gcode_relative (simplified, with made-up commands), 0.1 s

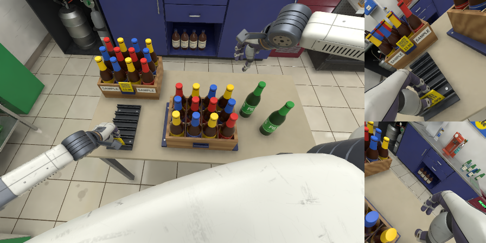R 498 -400 314, 1 0 -100, 98 -17 1, 40, tips 15 19 124, 24 74 126, 6 74 126, -10 40 66, -22 39 60. L 485 147 72, 0 0 -100, -91 41 0, 0, tips 15 -41 124, 24 -55 126, 6 -55 125, -10 -40 62, -21 -40 56. Base. Head -20 61. Camera 112 -23 746, 46 -17 -87, -35 -94 0

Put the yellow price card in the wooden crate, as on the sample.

T1 G91 G1 X0.0 Y0.0 Z0.0 A0.0 B0.0 C0.0 S40.4
T2 G91 G1 X-0.3 Y0.1 Z8.2
T2 M100 (ring) 0.0 0.0 -1.2
